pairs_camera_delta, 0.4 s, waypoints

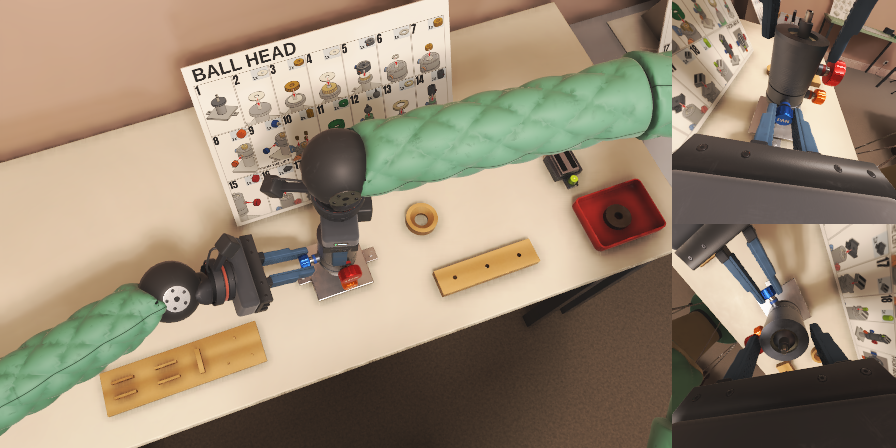R 1 15 851, -1 39 92, -8 -92 38, 70. L -53 61 912, 88 -17 44, 35 87 -36, 22. Camera 950, 0 -37 -93

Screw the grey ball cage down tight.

R: position x=+1 y=+1 z=+0 rotation rx=+0.4 ry=-19.6 rz=-47.3 | L: position x=+0 y=+0 z=+0 rotation rx=+0.0 ry=+0.1 rz=+0.0 grip=-5
